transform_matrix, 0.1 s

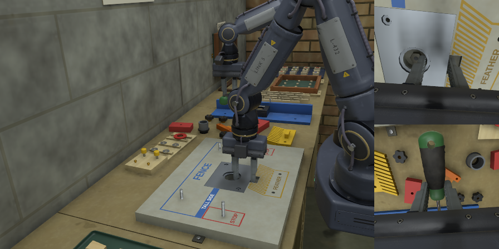R 504 -193 159, 0 0 -100, 100 1 0, 25. L 356 154 30, 0 0 -100, -100 0 0, 37. Base. Camera 140 957 503, 40 -85 -35, -91 -41 -6
right matrix: -0.005 1.000 -0.003 0.504 1.000 0.005 0.003 -0.193 0.003 -0.003 -1.000 0.159; gripper: 0.025
left matrix: 0.002 -1.000 0.004 0.356 -1.000 -0.002 0.003 0.154 -0.003 -0.004 -1.000 0.030; gripper: 0.037
base: 0.000 0.000 0.000

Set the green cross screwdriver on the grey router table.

right matrix: -0.005 1.000 -0.003 0.504 1.000 0.005 0.002 -0.193 0.002 -0.003 -1.000 0.159; gripper: 0.000
left matrix: 0.002 -1.000 0.005 0.355 -1.000 -0.002 0.005 0.154 -0.005 -0.005 -1.000 0.030; gripper: 0.052
